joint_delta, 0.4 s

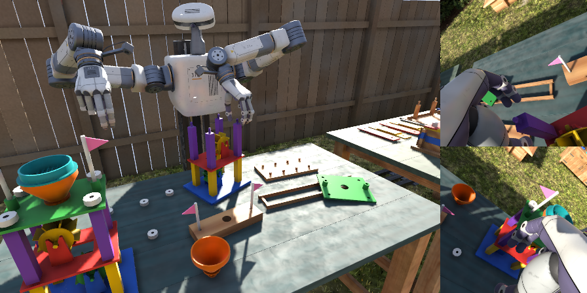R joints 129 75 -107 100 88 -75 25, 541 -420 343, 0 0 -100, 100 0 0, 53, tips 15 13 124, 24 80 125, 6 81 126, -10 40 66, -21 39 60. L joints 117 12 -101 110 80 -95 119, 478 -10 264, 2 0 -100, -92 -40 -2, 49, tips 15 -13 124, 25 -77 126, 7 -79 125, -10 -41 59, -22 -40 54. Torso joints 591. Base. Camera 1243 -389 529, -85 34 -40, 39 92 -4

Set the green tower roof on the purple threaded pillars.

R500499500499500500500501t500500500i500501500m500501500r500500500l500500500 L503646497515461566305514t500506500i499490499m500493500r500501505l500500503 B500500500
